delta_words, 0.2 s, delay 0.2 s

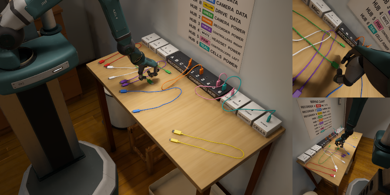R -33 865 1053, -5 99 -9, 89 9 46, 11, tips 17 29 106, 18 65 107, 6 44 72. Base. Camera 897, -3 68 73, 100 5 0

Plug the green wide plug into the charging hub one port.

R left 1 away 3 tipaway 5 cw 15 tipleft 9 open 3t500498501i500502500m500500501 B500500500
